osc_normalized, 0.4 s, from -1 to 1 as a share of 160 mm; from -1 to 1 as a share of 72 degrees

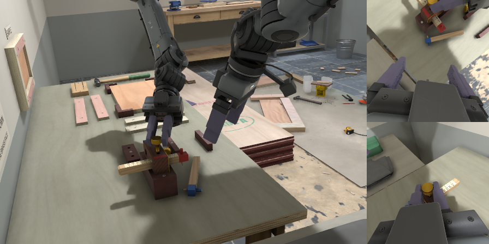R 307 85 131, 40 81 -43, 90 -44 0, 24. L 189 200 190, 25 -27 -93, -73 -68 0, 94. Base. Camera 445 822 482, -25 -89 -38, -96 29 -6

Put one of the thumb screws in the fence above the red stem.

[0.002, -0.002, -0.069, 0.000, 0.000, 0.000, 1.00, 0.000, 0.000, 0.000, 0.000, 0.000, 0.000, -1.00, 0.000, 0.000, 0.000]
